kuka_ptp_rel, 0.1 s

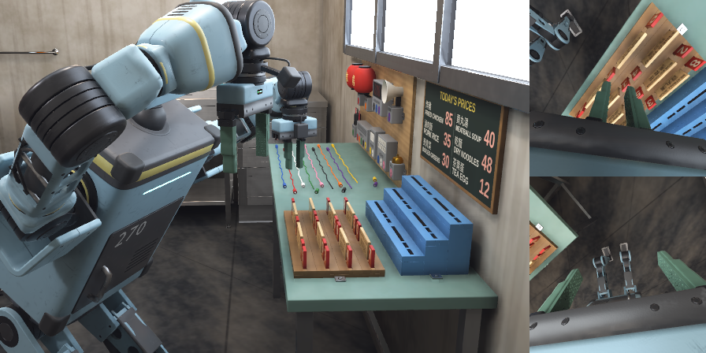R joints 160 30 -86 97 -53 107 -106, 415 -120 333, 0 0 -100, 0 -100 0, 110. L joints 148 95 -82 134 113 -115 4, 293 417 182, 0 0 -100, 64 77 0, 22. Torso joints 331. Base. Camera 795 -901 541, -39 88 -27, 91 41 -1

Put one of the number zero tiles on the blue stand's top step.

R: PTP_REL {A1 0.14, A2 0.01, A3 0.17, A4 -0.12, A5 0.07, A6 0.20, A7 0.01}
L: PTP_REL {A1 -8.09, A2 4.37, A3 5.61, A4 -0.41, A5 -2.24, A6 2.06, A7 -9.36}
SET_torso({t1 -1.5})
